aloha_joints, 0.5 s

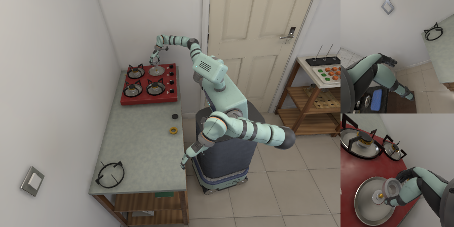R joints 111 125 -112 66 -63 80 93, 356 -687 158, 0 1 -100, 96 29 0, 50, tips 13 7 105, 21 69 105, 5 69 105. L joints 62 133 -19 106 144 -94 59, 400 426 385, 0 0 -100, -97 -25 0, 81, tips 13 10 103, 18 -89 104, 3 -90 105. Torso joints 156. Base. Camera 530 816 1118, -11 -67 -73, -96 26 -9
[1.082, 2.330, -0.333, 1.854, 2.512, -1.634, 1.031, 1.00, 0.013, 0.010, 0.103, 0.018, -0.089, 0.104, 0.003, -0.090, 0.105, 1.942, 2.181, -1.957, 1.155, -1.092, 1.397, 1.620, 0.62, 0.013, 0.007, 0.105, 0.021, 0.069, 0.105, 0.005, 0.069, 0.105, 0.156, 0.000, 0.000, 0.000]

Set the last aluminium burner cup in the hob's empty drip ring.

[1.082, 2.331, -0.332, 1.854, 2.513, -1.635, 1.031, 1.00, 0.013, 0.010, 0.103, 0.018, -0.089, 0.104, 0.003, -0.090, 0.105, 1.949, 2.169, -2.076, 1.164, -0.979, 1.275, 1.609, 0.43, 0.015, 0.032, 0.101, 0.019, 0.055, 0.103, 0.005, 0.056, 0.102, 0.155, 0.000, 0.000, 0.000]
